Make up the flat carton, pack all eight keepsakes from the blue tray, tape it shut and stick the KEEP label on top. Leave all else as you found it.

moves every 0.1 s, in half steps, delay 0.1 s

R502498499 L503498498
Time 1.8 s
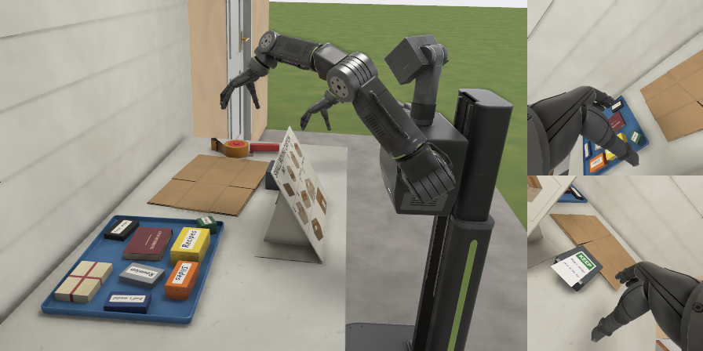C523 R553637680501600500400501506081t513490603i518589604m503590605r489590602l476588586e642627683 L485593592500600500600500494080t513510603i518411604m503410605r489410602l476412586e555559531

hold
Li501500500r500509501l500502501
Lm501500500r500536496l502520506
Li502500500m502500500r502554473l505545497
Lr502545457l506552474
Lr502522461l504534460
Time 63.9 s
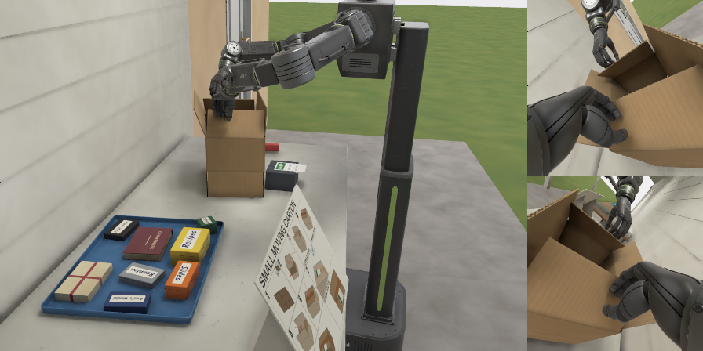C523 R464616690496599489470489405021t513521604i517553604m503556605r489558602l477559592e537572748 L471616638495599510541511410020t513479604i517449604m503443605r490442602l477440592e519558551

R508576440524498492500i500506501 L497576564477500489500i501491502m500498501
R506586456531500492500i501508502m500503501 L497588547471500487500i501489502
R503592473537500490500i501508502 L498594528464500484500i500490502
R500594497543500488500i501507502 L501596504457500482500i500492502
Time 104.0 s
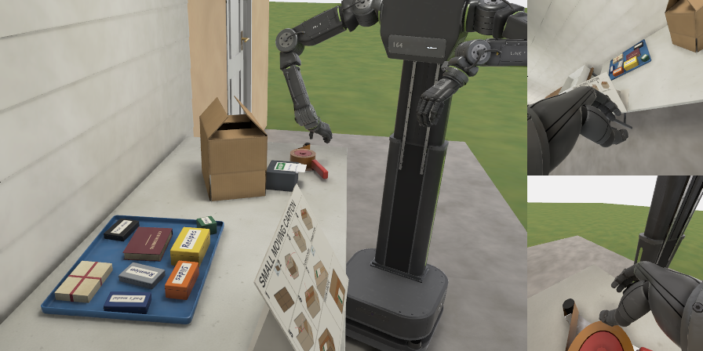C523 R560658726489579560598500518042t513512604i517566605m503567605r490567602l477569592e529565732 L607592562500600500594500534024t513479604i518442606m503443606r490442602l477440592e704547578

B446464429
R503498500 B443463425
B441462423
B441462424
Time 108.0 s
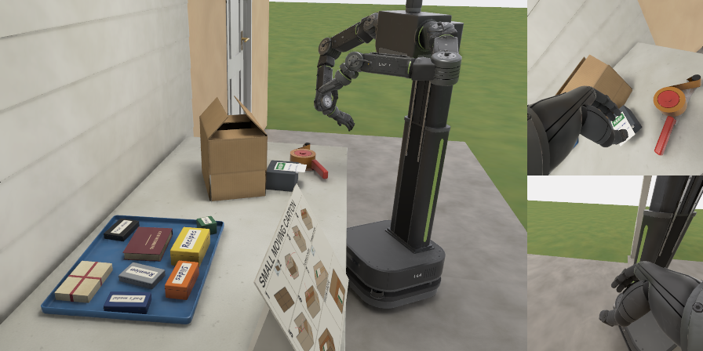C523 R609683839523579556593500463043t513511604i517567605m503567605r490568602l477570592e586589861 L560617676500600500598500479026t513480604i518441606m503442606r490441602l477439592e651572637

R459464446473504514500 L504530492516492501500
R440450420462504520500 L505546486523488501500
R426438401454504526500 L507556483528484502500
R420432392449506529500i500501500 L507562483533484501500
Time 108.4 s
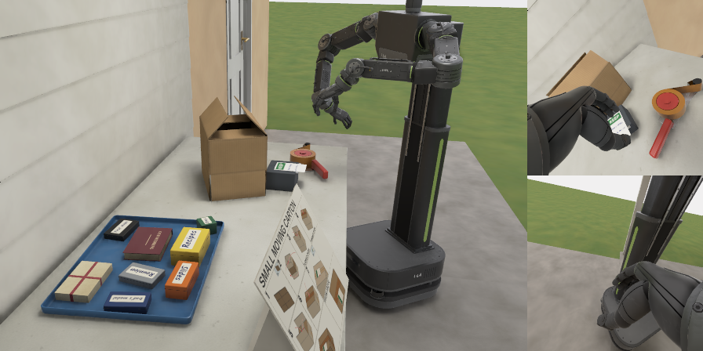C523 R600676827515590541592502461055t513505604i517573605m503573605r490574602l477576591e586584864 L561623675500599511599502484041t513488604i518433606m503434606r490433602l477431592e653575637

R416428390447506529500 L507564483534484503500
R415428389445506530500 L507566485534484503500
R415430389445506530500 L507566485534482503500
R415432389445506530500 L508566484533482501500
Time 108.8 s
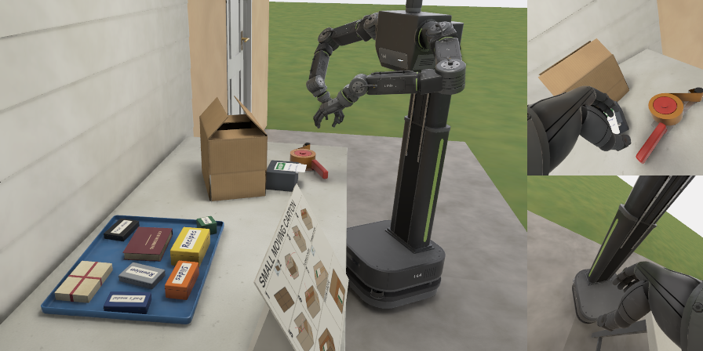C523 R585665808500599511590505457056t513505604i517574605m503573605r490574602l477576591e585578866 L561634673497595530600505494042t513488604i518433606m503434606r490433602l477431592e657580638

R415432389445506530500 L507566483533482501500
R414432387445506530500e483488490 L507566483533482501500
R414432387445506533500e483494487 L507566483533482501500
R414432387445506533500 L506566484534482503500
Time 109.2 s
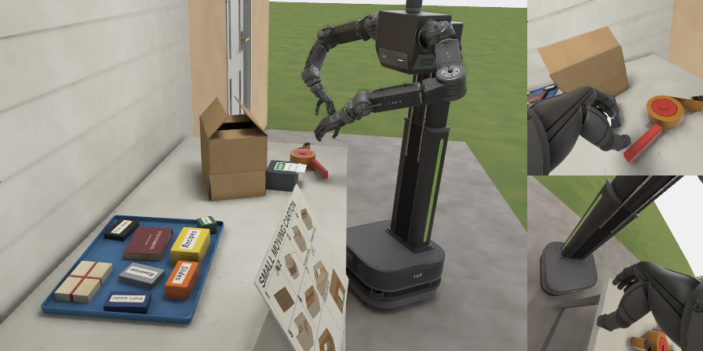C523 R571654788483597481588506452056t513505604i517574605m503573605r490574602l477576591e583576865 L562645670493588547600505505042t513488604i518433606m503434606r490433602l477431592e659586640

R414434387443506531500 L508566484533482501500
R415434386443506531500 L508566484533482501500
R415434386445506530500 L508566484533482501500
R414436387445508530500 L507568485533482501500
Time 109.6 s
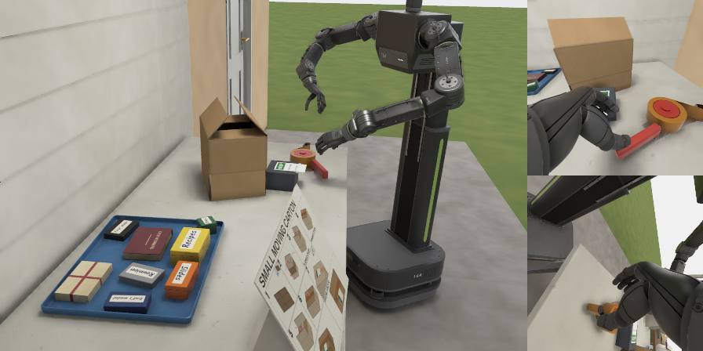C523 R556642768467582454585505448056t513505604i517574605m503573605r490574602l477576591e580579861 L563656668487577563599503516042t513488604i518433606m503434606r490433602l477431592e660595645

R415438389446508531500 L507568485531482502500
R420442395448508530500e477544450 L508564487531484502500
R436452415459506525500 L509550491524486502500
R457466440468504518500 L506536495518490502500
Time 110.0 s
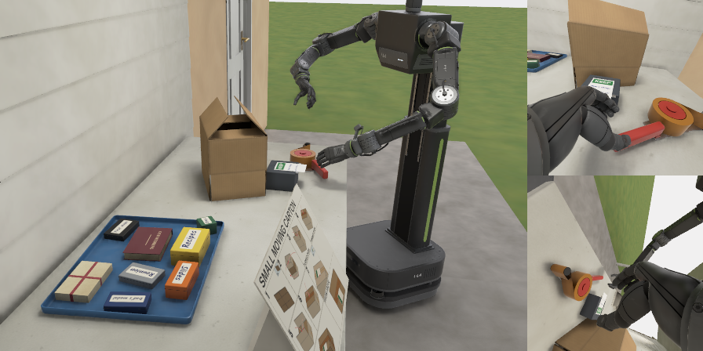C523 R542632750454560435583503444056t513505604i517574605m503573605r490574602l477576591e576585854 L563666666481565574597501525042t513488604i518433606m503434606r490433602l477431592e660606652

R475480466
hold
hold
hold
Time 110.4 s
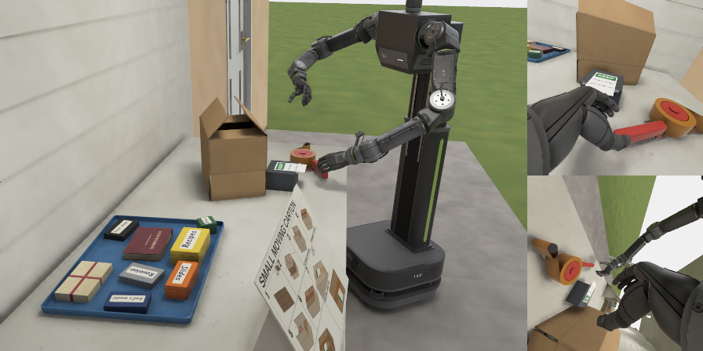C523 R538629746451553431582502443056t513505604i517574605m503573605r490574602l477576591e575588851 L564668666479561576596500527042t513488604i518433606m503434606r490433602l477431592e659608654

R503500500
hold
hold
hold
L502498499
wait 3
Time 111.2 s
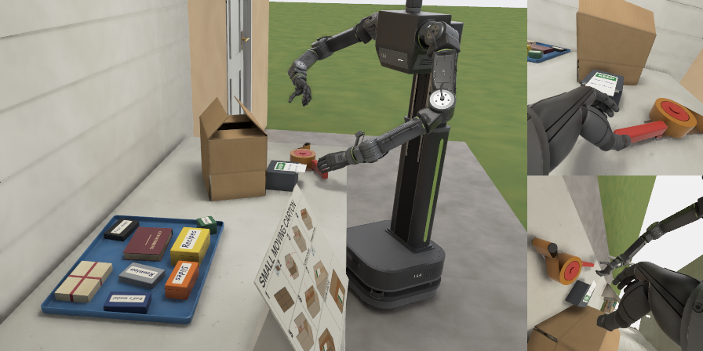C523 R539630746451553431582502443056t513505604i517574605m503573605r490574602l477576591e575588851 L564668666479561576596500527042t513488604i518433606m503434606r490433602l477431592e659608654

L499514508t500498500i500502500m500502500r500502500l500501500
L496528518t500494499i500503499m500502499l500502500
L494542526t500498500i500502500m500501500l500501500e474520526
L493548532l500501500
L494546529
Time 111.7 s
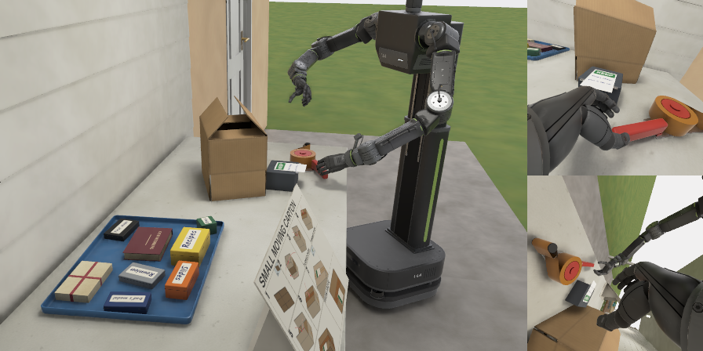C523 R539630746451553431582502443056t513505604i517574605m503573605r490574602l477576591e575588851 L563673668479561576596500527037t513485604i518435605m503435605r490435602l477433592e656611658

L496540525
L497526517
R504498502 L500514510
hold
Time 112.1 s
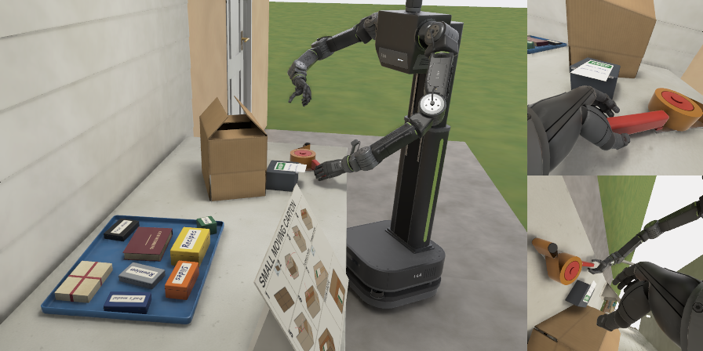C523 R539630746451553431582502443056t513505604i517574605m503573605r490574602l477576591e575588851 L562679672479561576596500527038t513486604i518435606m503435606r490435602l477433592e653613662

Lt500498500i500504500m500503500r500502500l500501500
Lt500495500i500506500m500506500r500504500l500503500
Li500506500r500504500l500503500
Lt500496500i500506500m500506500r500504500l500503500
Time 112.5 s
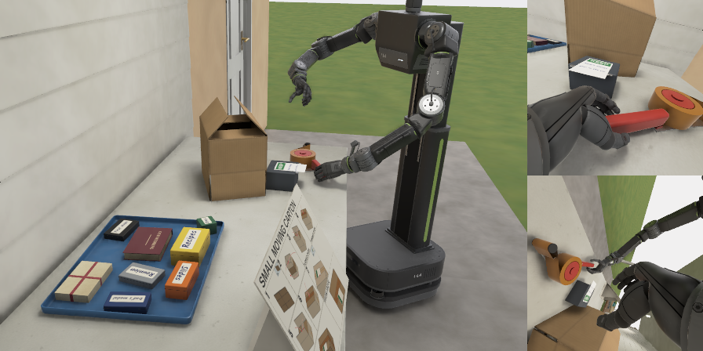C523 R539629746451553431582502443056t513505604i517574605m503573605r490574602l477576591e576588851 L562680672479561576596500527031t513483604i518439606m503439606r490437602l477435592e653614662

Lt500496500i500506500m500506500r500504500l500503500
Lt500496500i500506500m500506500r500504500l500504500
Lt500496500i500507500m500506500r500504500l500504500
Lt500496500i500502499m500506499r500504500l500504500
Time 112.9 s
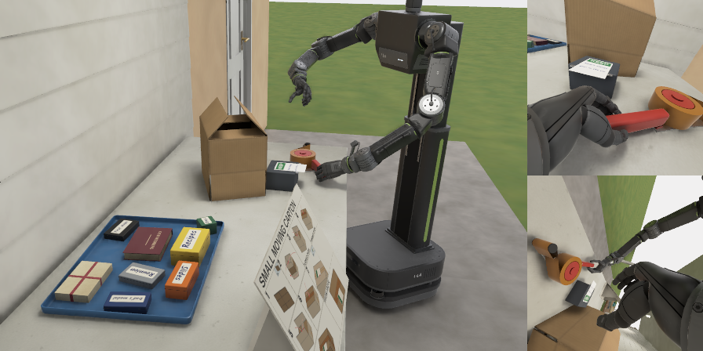C523 R539629746451553431582502443056t513505604i517574605m503573605r490574602l477576591e576588851 L562680672479561576596500527020t513479604i518446606m503445606r490442602l477439592e653614662

Lt500494499i499505499m500502499r500506500l500506500
Lt502479493i499511495m500505497r500509500l500511500
Lt504467485i499518493m501508496
Lt504464482i499520491m501510495r500505499
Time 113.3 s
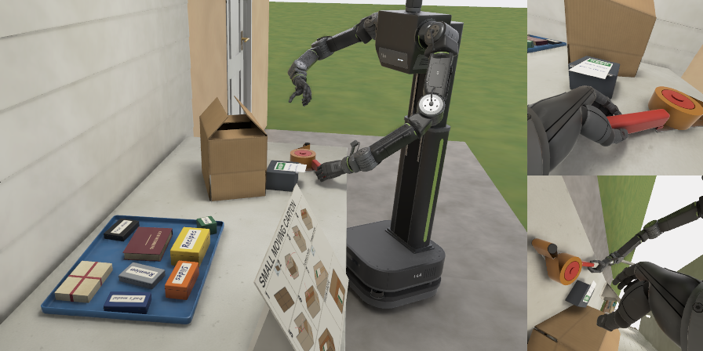C523 R539629746451553431582502443056t513505604i517574605m503573605r490574602l477576591e576588851 L562680672479561576596500527017t513477604i517448605m503447605r489448602l476448592e653614662

Lt504464482i499521491m501511495r501507498l501503499
Lr501507497l501503499
L502500499500500500500m500511496
Ll501501500
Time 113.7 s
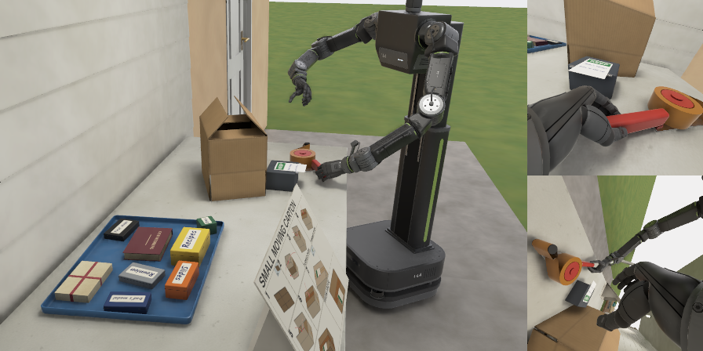C523 R539629746451553431582502443056t513505604i517574605m503573605r490574602l477576591e576588851 L562680672479562576596500527016t513476604i518448605m504448605r490448603l476452592e653614662

hold
hold
L494476505492502499500
L484452512484506494500
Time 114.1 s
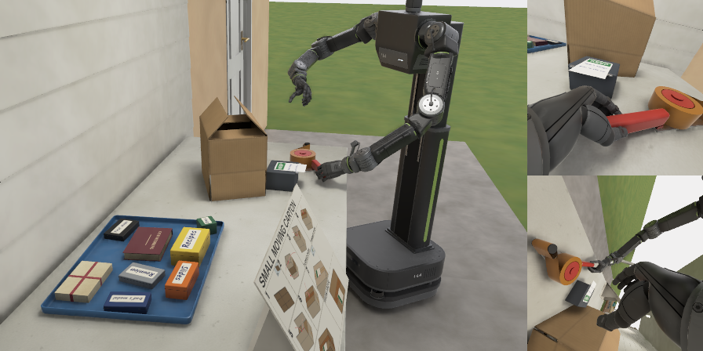C523 R539629746451553431582502443056t513505604i517574605m503573605r490574602l477576591e576588851 L562680672479562576596500527016t513476604i518448605m503448605r490448602l477452592e653614662

L467422519474512494500
L453404527467518492500
R501500502 L435400532464526494500e434412449
L422402539465532496500t500467483i498524489r500504498l500502499e411418473
